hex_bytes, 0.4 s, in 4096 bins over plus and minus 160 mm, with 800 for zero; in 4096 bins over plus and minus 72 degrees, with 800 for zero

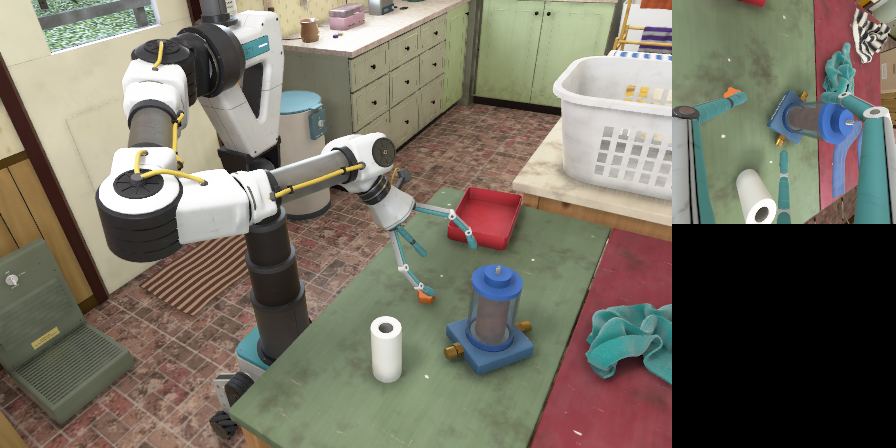R 163 607 749, 59 81 -1, 38 -29 -88, 125, tips 0 -69 199, 60 34 200, -59 34 200. Camera 771, -4 56 83, 100 7 0

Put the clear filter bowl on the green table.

828B096CA7599337F148A800800800800800800800800800
